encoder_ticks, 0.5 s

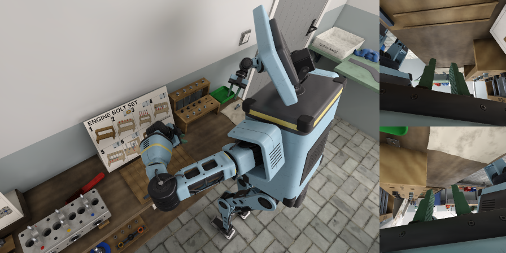R joints 93 64 -90 111 128 -60 92, 386 -180 128, -21 73 -65, -90 -41 -16, 34. L joints 78 73 -75 114 120 -65 91, 366 250 108, -16 -68 -72, 91 -38 16, 26. Torso joints 474. Base. Camera -86 753 1002, 42 -50 -76, -71 -70 7
3108,2771,1024,3309,3500,1369,3096,34,2934,2883,1199,3340,3414,1305,3078,26,474,0,0,2048

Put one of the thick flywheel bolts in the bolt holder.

2897,2901,1042,3191,3744,1386,2858,34,2935,2883,1199,3340,3414,1304,3078,26,474,0,0,2048
